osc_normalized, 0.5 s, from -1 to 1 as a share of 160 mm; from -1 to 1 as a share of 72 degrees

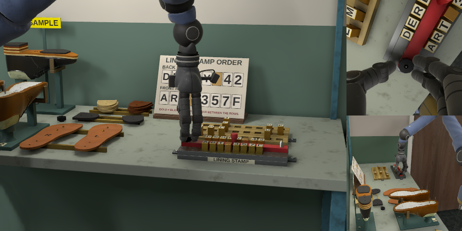R 393 -709 862, 0 1 -100, -97 -25 0, 29, tips 0 -26 176, 15 25 178, -15 25 179. Base. Camera -1084 -784 1294, 96 7 -25, 7 -100 -1

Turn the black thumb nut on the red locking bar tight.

[-0.015, 0.011, 0.000, 0.002, -0.005, 0.726, 0.62, 0.000, 0.000, 0.000, 0.000, 0.000, 0.000, 0.000, 0.000, 0.000, 0.000, 0.000, 0.000]
